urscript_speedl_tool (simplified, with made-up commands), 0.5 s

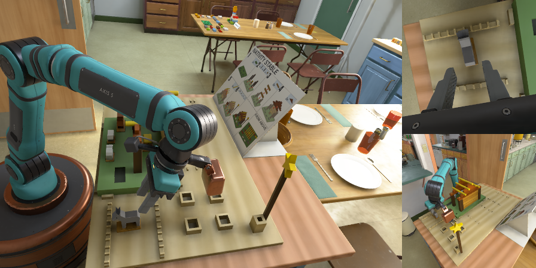R -66 500 387, -39 91 -10, -26 0 97, 38. Base. Camera 1530, 8 60 80, 99 -14 0

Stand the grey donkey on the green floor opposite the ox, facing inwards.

speedl(in_tool([0.000, 0.000, 0.098, 0.00, 0.00, 0.00]), a=5)
rq_move(166)
set_base([0.000, 0.000, 0.000])
